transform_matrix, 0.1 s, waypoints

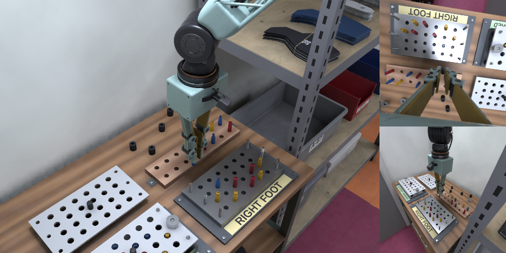R 733 548 952, 1 0 -100, -20 98 0, 10. Base. Camera 153 950 1688, 61 -41 -68, -54 -84 1
matrix: -0.979 -0.201 0.010 0.733 -0.201 0.980 0.005 0.548 -0.011 0.003 -1.000 0.952; gripper: 0.010
base: 0.000 0.000 0.000

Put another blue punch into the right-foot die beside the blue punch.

matrix: -0.981 -0.196 -0.003 0.677 -0.196 0.981 0.000 0.503 0.002 0.001 -1.000 0.957; gripper: 0.008
